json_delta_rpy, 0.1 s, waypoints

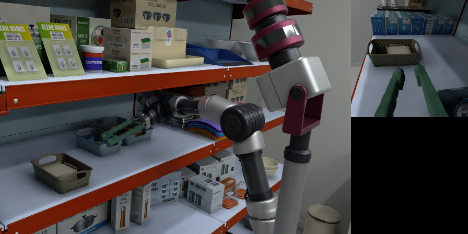R 570 196 1311, 21 91 -36, 96 -11 27, 18. Camera -253 906 1691, 59 -77 -26, -78 -62 8

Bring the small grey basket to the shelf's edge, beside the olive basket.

{"arm": {"position": {"x": 25.0, "y": -41.4, "z": 0.7}, "rotation": {"roll": -2.0, "pitch": -0.2, "yaw": 1.9}}}
